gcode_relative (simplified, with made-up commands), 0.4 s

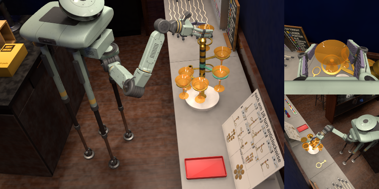R 801 101 1274, 78 54 -31, 57 -82 0, 87. Base. Camera 1134 -1266 2209, -35 62 -70, 92 38 -12

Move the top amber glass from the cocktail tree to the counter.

G91 G1 X-0.1 Y0.2 Z49.3 A0.0 B0.0 C0.0 S86.0
